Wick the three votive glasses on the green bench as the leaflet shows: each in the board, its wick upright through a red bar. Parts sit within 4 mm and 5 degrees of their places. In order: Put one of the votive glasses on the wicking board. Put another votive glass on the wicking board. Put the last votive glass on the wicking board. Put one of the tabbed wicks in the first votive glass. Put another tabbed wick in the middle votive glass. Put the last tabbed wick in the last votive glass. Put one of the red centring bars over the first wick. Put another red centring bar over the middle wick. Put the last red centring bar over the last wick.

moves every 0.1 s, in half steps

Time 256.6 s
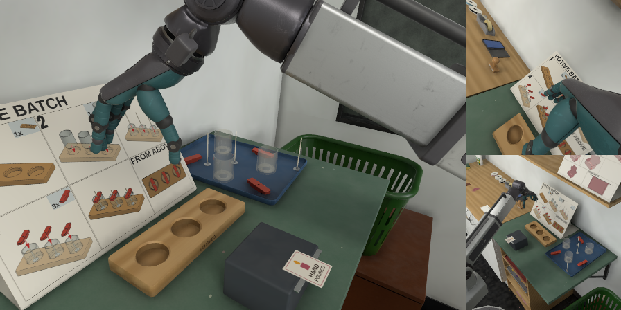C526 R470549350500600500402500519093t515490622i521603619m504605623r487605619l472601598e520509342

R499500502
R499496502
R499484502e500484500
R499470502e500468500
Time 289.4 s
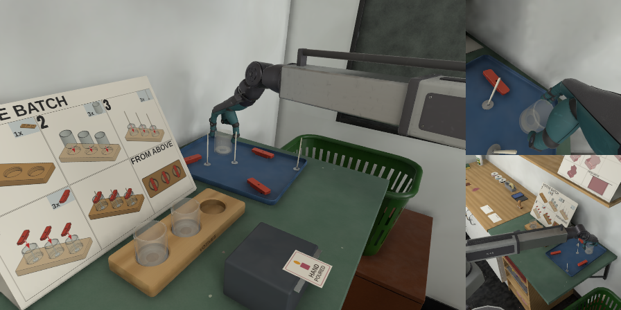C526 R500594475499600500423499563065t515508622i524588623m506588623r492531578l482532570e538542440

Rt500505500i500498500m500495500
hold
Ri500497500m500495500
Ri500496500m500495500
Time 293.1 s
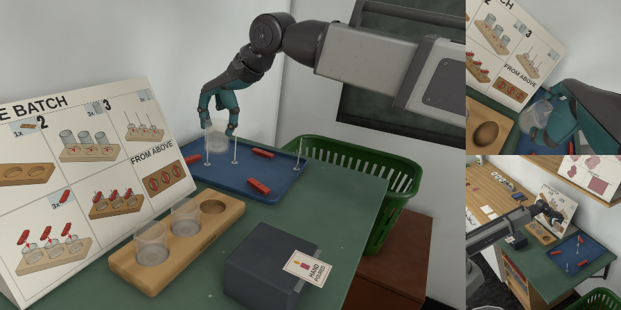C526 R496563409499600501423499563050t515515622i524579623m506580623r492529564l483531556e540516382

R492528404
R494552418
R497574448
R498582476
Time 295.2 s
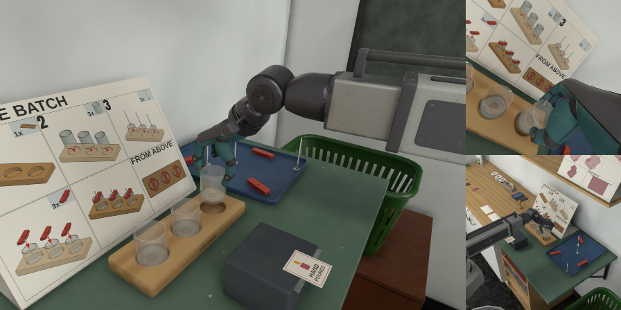C526 R495583394500600500423499563050t515515622i524579623m506580623r492529564l483531556e541533367

R499508502504500498500
R499516502505500496500
R497520500505500496500
R497520500
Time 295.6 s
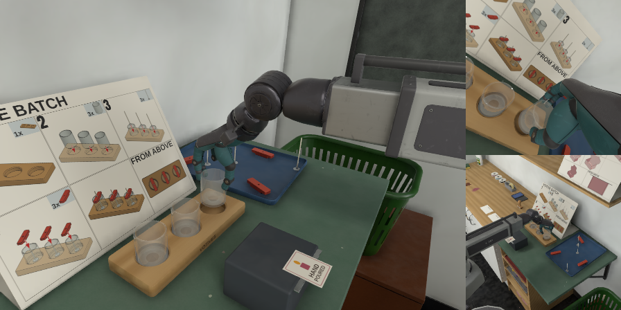C526 R495586394501600503423499563050t515514622i524578623m506580623r492529564l483531556e540535366

R499518502
R500516500
R500516500
R499516502
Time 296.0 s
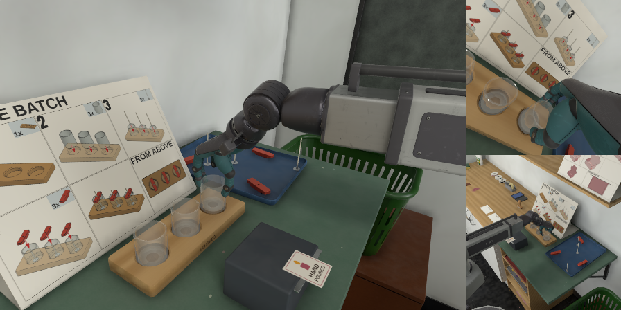C526 R495590394502600504423499563050t515514622i524578623m506580623r492529564l483531556e540538365

R499514502
R499512502
R498508499
hold
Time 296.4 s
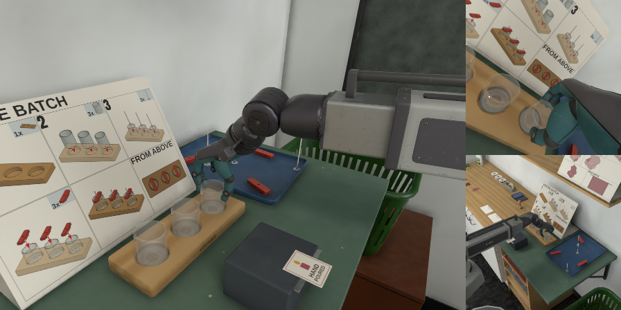C526 R495593394502600504423499563050t515515622i524578623m506580623r492529564l483531556e540541365

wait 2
R499500502t500508499i500496500m500496499r500500499
Rt500501500i500501500m500501500r500500499
Rt500499500r499500500
Rr499500500
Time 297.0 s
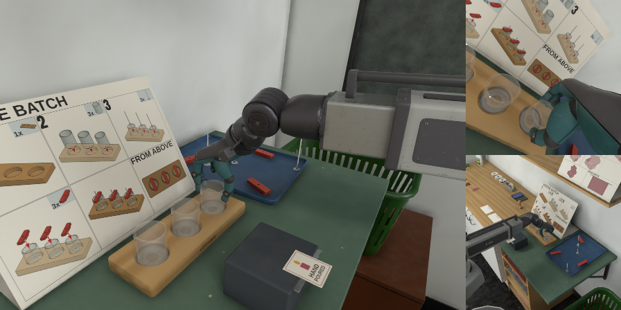C526 R495593394502600504423499563053t514513622i524580623m506581623r491528565l483531556e540541365

Rt500499500i500501500m500501500r500500499
Rt500499500r500500499
Rt500495500i500505500m500505500r500500501l500500501
Rt500492500i500509500m500508500r500501505l500500502
Rt500494500r500501506l500500506
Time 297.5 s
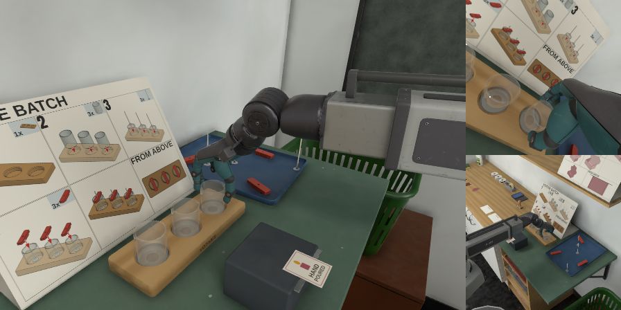C526 R495592394502600504423499563063t514508622i524585623m506586623r492529566l483531557e540541365

Rm500503500l500501510
Rt501500500r500502508
Rr500501503l500500503
R499494502r500501503l500501502
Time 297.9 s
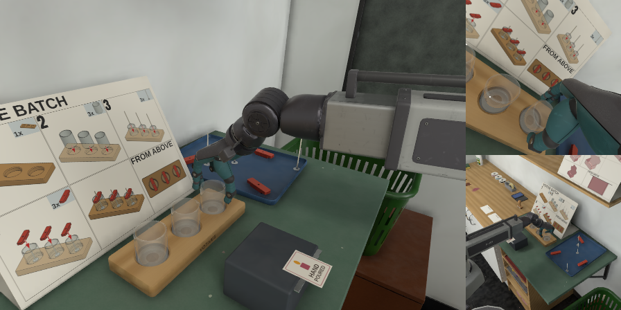C526 R495592394502600504423499563069t515506622i524590623m506589623r492530575l482531566e540541365

R499484502r499501503l500501502
R500468500
R500452500l500500504
R499448502r500500501l500500503
